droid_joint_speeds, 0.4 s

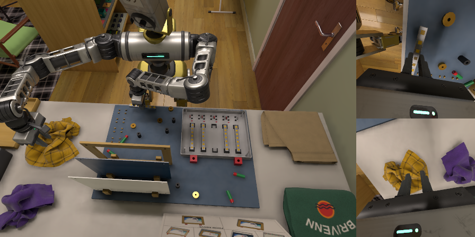R joints 93 65 -75 82 -91 108 -69, 459 -421 991, 0 1 -100, 100 -6 0, 24. L joints 101 -8 -102 116 -85 73 24, 207 -84 861, -1 -1 -100, 99 -13 -1, 15. Torso joints 345. Base. Camera 807 96 1726, -52 0 -86, 0 100 0

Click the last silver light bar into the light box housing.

[0.00, 0.01, 0.00, 0.00, 0.00, 0.00, 0.00, 0.78, 0.09, 0.73, -0.10, 0.22, 0.03, 0.02, 0.39, 1.00, 0.000, 0.000, 0.000, 0.000]
